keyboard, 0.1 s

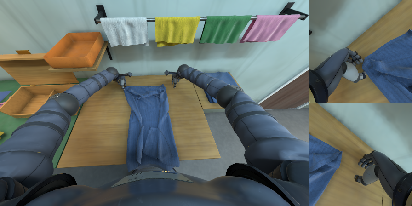R 160 604 615, 0 100 -10, -5 10 99, 35, tips 14 22 124, 21 72 126, 4 72 125, -13 72 122, -27 75 109. L -247 606 592, 0 100 -10, 6 -10 -99, 35, tips 14 -22 124, 21 -72 125, 4 -72 125, -12 -72 122, -28 -74 109. Base. Head -3 54. Camera 1445, 0 81 58, 100 0 0

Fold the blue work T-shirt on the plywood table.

R> d5 r10 s1 i1 L> a2 r10 s2 i1
